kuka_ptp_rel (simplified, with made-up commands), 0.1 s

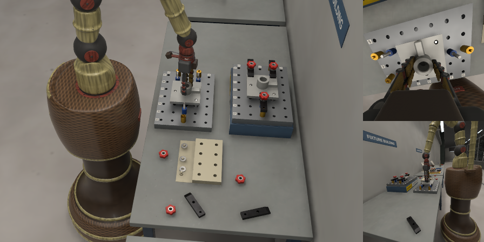R joints -18 5 40 115 0 20 29, 403 121 99, -1 0 -100, -20 -98 0, 50. Torso joints 269. Base. Camera 494 -1280 1427, -5 67 -74, 100 8 0

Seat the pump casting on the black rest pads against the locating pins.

PTP_REL {A1 -0.01, A2 0.20, A3 0.16, A4 -0.09, A5 0.01, A6 -0.28, A7 0.00}
GRIP(39.8)
